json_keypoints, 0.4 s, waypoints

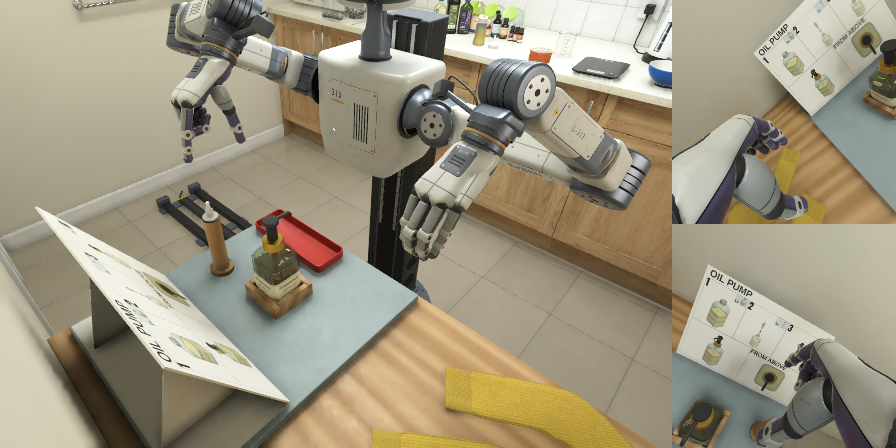R 550 72 345, 2 18 -98, 100 -2 1, 59, tips 15 -4 125, 16 97 126, 6 44 74, -10 40 66, -22 39 60. L 421 430 284, 0 0 -100, -99 14 0, 71, tips 15 -4 125, 21 -89 126, 4 -91 125, -13 -92 122, -27 -92 108. Base. Camera 866 673 678, -56 -56 -61, -70 71 -1
{"right": {"points": [547.6, 50.0, 463.5, 510.3, 72.7, 344.9, 589.3, 70.9, 346.0], "thumb": [15.3, -4.0, 125.1], "index": [15.7, 96.5, 126.1], "middle": [5.9, 43.8, 73.9], "ring": [-10.0, 40.1, 65.9], "little": [-21.5, 39.1, 59.7]}, "left": {"points": [421.6, 430.0, 404.3, 376.3, 436.5, 284.4, 466.4, 424.0, 284.2], "thumb": [15.2, -4.1, 124.5], "index": [21.0, -88.9, 125.8], "middle": [4.0, -91.2, 125.4], "ring": [-12.5, -91.6, 121.7], "little": [-27.5, -92.5, 108.0]}, "base": [0.0, 0.0, 0.000]}

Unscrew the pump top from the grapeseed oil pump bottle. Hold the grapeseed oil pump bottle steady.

{"right": {"points": [520.2, 16.2, 392.3, 487.3, 85.8, 292.0, 566.8, 79.7, 293.3], "thumb": [14.4, -4.3, 124.6], "index": [14.7, 97.8, 125.6], "middle": [5.9, 43.8, 74.1], "ring": [-10.0, 40.4, 66.1], "little": [-21.1, 39.1, 59.9]}, "left": {"points": [454.1, 333.5, 401.2, 421.7, 348.3, 281.2, 486.2, 318.1, 281.2], "thumb": [15.2, -14.4, 124.4], "index": [21.0, -78.3, 125.6], "middle": [4.1, -79.0, 125.4], "ring": [-12.5, -79.4, 121.6], "little": [-27.4, -81.4, 108.7]}}
